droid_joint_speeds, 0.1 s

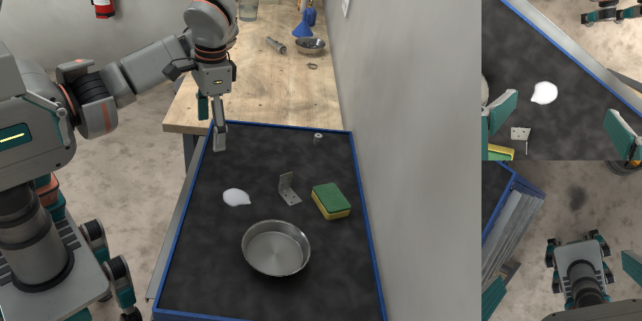R joints 148 -1 -93 67 -90 133 -155, 415 52 307, 0 0 -100, 0 -100 0, 144. L joints 153 68 -109 106 -125 155 -131, 413 433 205, -1 -1 -100, -95 31 1, 114. Torso joints 224. Camera 993 41 706, -59 49 -65, 62 78 3

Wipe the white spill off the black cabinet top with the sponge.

[0.00, -0.01, 0.00, -0.01, 0.00, 0.00, -0.01, 0.00, -0.39, -0.03, -0.03, -0.61, -0.22, -0.22, 0.65, 0.23, 0.000]
